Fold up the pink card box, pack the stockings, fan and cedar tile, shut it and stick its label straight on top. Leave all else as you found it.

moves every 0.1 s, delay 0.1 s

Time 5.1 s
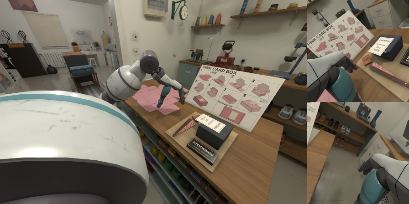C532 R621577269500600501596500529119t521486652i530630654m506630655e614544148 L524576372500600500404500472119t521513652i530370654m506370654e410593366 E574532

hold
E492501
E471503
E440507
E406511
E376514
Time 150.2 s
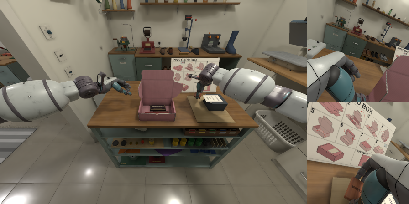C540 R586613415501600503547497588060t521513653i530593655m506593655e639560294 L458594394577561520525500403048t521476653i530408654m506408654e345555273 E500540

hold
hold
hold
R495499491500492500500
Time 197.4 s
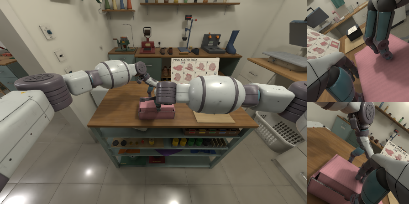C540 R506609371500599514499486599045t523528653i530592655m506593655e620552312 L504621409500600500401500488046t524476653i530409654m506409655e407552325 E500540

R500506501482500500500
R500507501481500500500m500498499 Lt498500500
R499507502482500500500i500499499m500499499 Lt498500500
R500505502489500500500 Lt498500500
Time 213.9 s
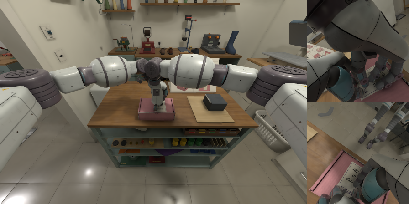C540 R505610382498582557502557418005t522546653i530565655m506577653e599545324 L509611394500600501400500497017t521460653i530422655m506422655e400547323 E500540

Rt500503500 Li500498501
Rt500504500 Lt497506501
Rt500502500
R500505502t500503499i500497499m500501501 Lm499500500
R500505495t500508497i499493497m500499500 Lt497506501m499500500
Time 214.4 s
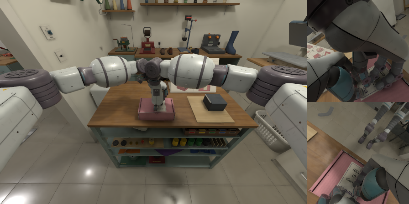C540 R505610382498582557502557418002t522549653i530565655m506577653e599545324 L509611394500600500400500497017t521460653i530423655m506422655e400547323 E500540

R501505487 Lm501500500
R501504481t500502499i500498499m500503501 Lm501500500
R503503480t501501500 Lt497507501
R509504486 Li499497501
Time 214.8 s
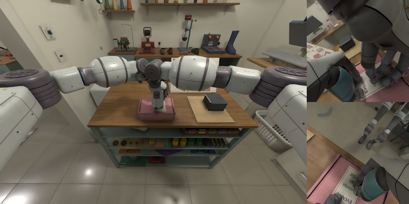C540 R506611375498582558502558418000t521550653i530565655m506574652e602545323 L509611394500600500400500497017t521460653i530423655m506422655e400547323 E500540

R515504493 Lt498507501
R520504500
R520504506 L498512502t498507501i500497500
R514505514m500504502
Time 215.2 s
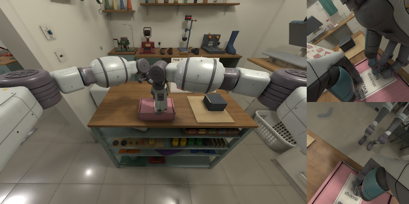C540 R511611373498582558501558418000t521550653i530565655m506574652e607546321 L509611394501600500400501497018t521461653i529423655m506422655e400547323 E500540

R506505520
R501506524 Lt499507502
R500506524 Lt500501500i500499500m500501499
R501506517 Lt501495499i500503499m500502499
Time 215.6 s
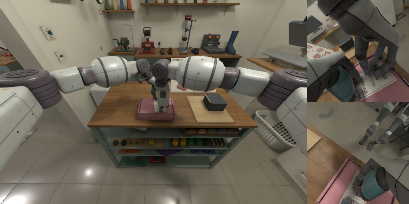C540 R513611380498582557502557418000t521550653i530565655m506575653e607546321 L509612394500600501400500497018t521461653i530422654m506422654e400547323 E500540

R501506509 Lt502491498i500506499m500503499
Lt502489497i500508498m500503499
Lm500503499
R501504503 L501509501t501494499i500501500m500501500
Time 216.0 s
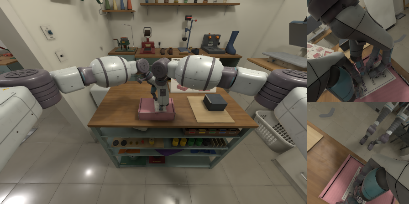C540 R514611383498582557502557418000t521550653i530565655m506575653e606547321 L509612394499600501400499497009t521456652i530428653m506426653e400547323 E500540

R501495499t500496500i500503500m500505501 L501497501t500507502i500494502m500496501
R503484494501501499500t500487500i500515501m500509501e505488498 L498485501t500511503i500491503m500494502e495491498
R510474489501504499500t500481500i500517501m500510501e511483494 L485476499t500514502i500489501m500492501e486486495
R518469485501509500500t500484500i500517500e518484490 L470473496t500510500i500490500m500491500e475487489
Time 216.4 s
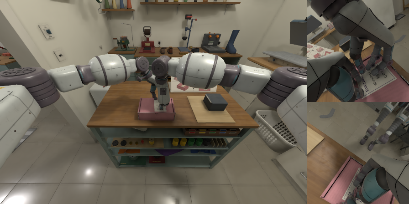C540 R514607380499582557501557418016t521542653i530574655m506582654e606544319 L508608393499600500400499497021t522463653i530422655m506422654e399546321 E500540

R527472483500513500500e525487486 L457478494m500493500e468492484
R532476484500515500500 L453483495e467494483
R536478487500517500500 L453486497e468495482
R538479487499517500500 L453488496e470496482
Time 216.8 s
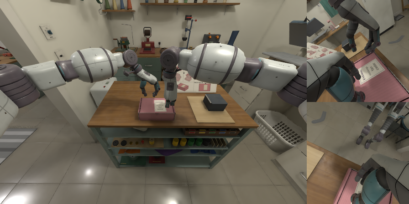C540 R526595374509581557486558420036t521529653i530586655m506587655e616539315 L491600392500600501400500497036t521471653i530414654m506414654e388541316 E500540

R538477486499517500500 L453485496e471495481
R534478486499516499500 L452485495e473495481
R521486490500511499500 L452485495e473495479
R508495497 L455486496e476495480
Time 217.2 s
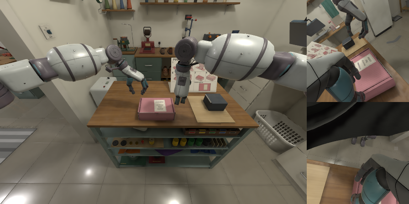C540 R541586368522582553468558425037t521529653i530586655m506587655e627535307 L471594389500600501400500497037t521471653i530414654m506413654e375540308 E500540

L471494498
R500502502499500500500 L489499500
L500501501
hold
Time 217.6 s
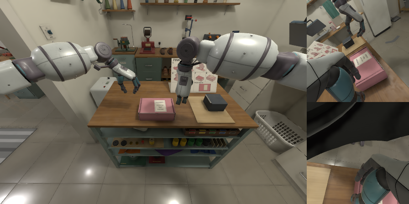C540 R542587368523582553467558425037t521529653i530586655m506587655e629534306 L462592389500600501400500497037t521471653i530414654m506413654e369539303 E500540

hold
hold
R498500499
L499501500
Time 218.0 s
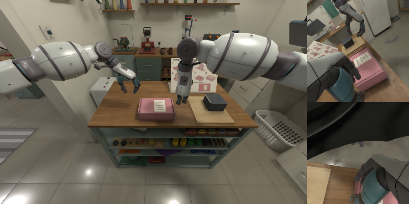C540 R542587368523582553467557425037t521529653i530586655m506587655e629534306 L462591389500600501400500497037t521471653i530414654m506413654e369539303 E500540

R500500500
hold
hold
hold
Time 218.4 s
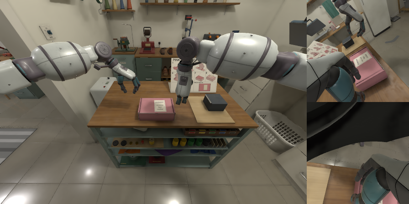C540 R542587368523582553467557425037t521529653i530586655m506587655e628534306 L461591389500600500400500497037t521471653i530414654m506413654e368539303 E500540

hold
hold
hold
hold
